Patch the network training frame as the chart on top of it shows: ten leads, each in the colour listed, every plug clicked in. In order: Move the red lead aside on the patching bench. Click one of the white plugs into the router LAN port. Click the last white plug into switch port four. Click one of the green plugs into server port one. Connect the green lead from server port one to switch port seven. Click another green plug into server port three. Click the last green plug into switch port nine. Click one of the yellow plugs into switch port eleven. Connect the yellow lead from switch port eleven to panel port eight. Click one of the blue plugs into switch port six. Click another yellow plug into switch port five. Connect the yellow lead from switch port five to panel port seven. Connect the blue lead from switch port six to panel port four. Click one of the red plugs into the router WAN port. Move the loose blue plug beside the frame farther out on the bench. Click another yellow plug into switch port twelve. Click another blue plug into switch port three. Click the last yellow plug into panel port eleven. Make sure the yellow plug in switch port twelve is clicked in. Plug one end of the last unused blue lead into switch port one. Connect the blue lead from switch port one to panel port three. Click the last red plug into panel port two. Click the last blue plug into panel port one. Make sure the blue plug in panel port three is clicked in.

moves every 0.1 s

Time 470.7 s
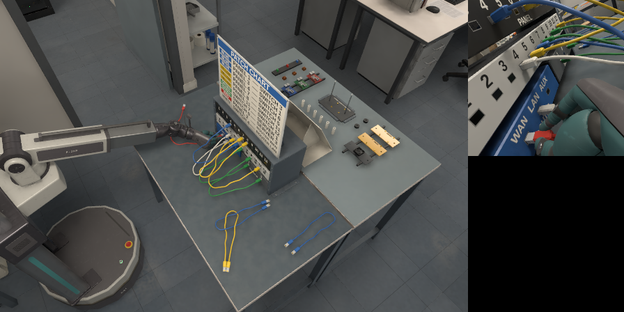C553 R480832531575541551555504417000t512541621i516562622m507533570r492529564l483531557e404807518

R504500508503502502500
R504501509503501502500
R505502507503501501500t510538473l501500500
R506502505502501501500
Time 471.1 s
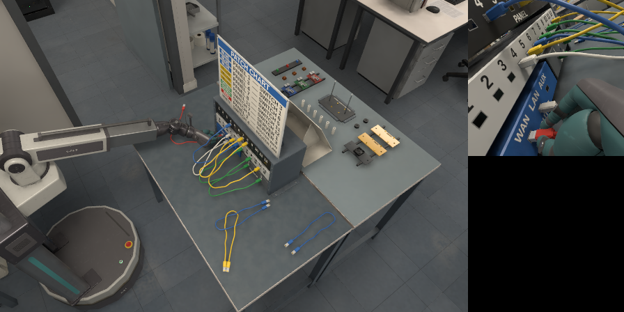C553 R480832532576541551552510415000t511544620i516565623m507533570r492529564l483531557e404806520

R508502504502500501500
R509501503501500501500
R508500505
R507500508
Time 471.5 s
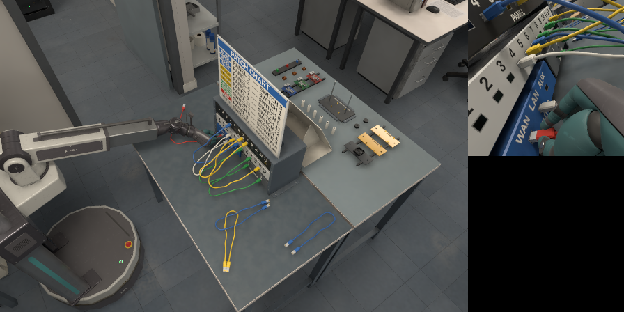C553 R480832533576541551551512415000t510544620i516565623m507533570r492529564l483531557e405806520

R507501510500499500500
R506502510
R507502507t512535476i510451474
R508502505
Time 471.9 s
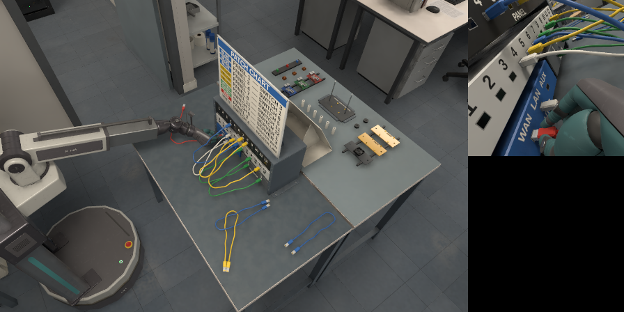C553 R480832533576541551551512415000t510546619i516567623m507533570r492529564l483531557e405806521

R508502505
R508502505
hold
hold
R506502508
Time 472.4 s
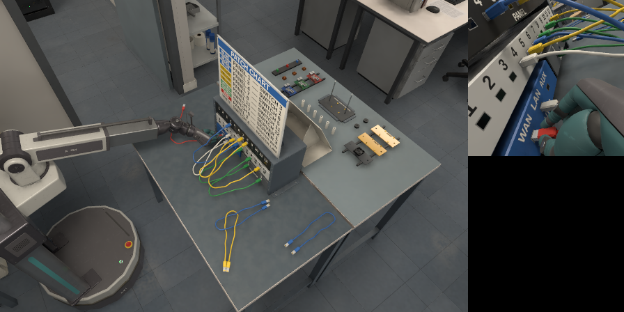C553 R481832533576541551551512415000t510545619i515566623m507533570r492529564l483531557e406806521

R506502511
R507503510
R508503506
R508502502
